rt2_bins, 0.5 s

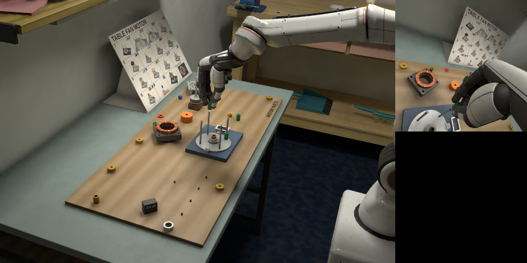R 628 -70 156, 4 -4 -100, 82 -57 5, 2, tips 21 55 177, 34 79 178, 9 78 178, -14 61 79, -32 60 72. Base. Camera 213 1103 766, 31 -81 -50, -92 -38 4

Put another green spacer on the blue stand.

0 129 128 118 128 128 128 255 129 129 128 128 128 128 128 127 128 128 128 128 128 128 128 128 128 128
